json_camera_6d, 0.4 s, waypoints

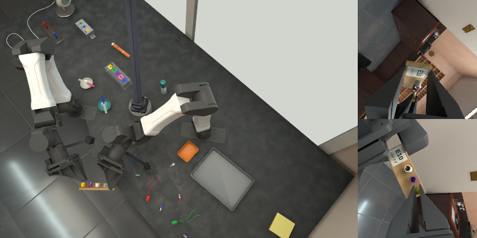R -332 207 893, 40 91 9, -2 10 -99, 9. L -245 239 932, -51 86 -1, 26 15 -96, 43. Camera 1896, 0 -36 -93
{"right": {"position": [-0.332, 0.207, 0.893], "rotation": [0.916, -0.396, -0.060, -0.021, 0.103, -0.994], "gripper": 0.009}, "left": {"position": [-0.245, 0.239, 0.932], "rotation": [0.819, 0.492, 0.296, 0.258, 0.146, -0.955], "gripper": 0.043}}

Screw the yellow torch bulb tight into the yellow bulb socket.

{"right": {"position": [-0.330, 0.206, 0.901], "rotation": [0.869, -0.386, -0.310, -0.302, 0.084, -0.950], "gripper": 0.024}, "left": {"position": [-0.244, 0.239, 0.933], "rotation": [0.822, 0.488, 0.293, 0.254, 0.146, -0.956], "gripper": 0.038}}
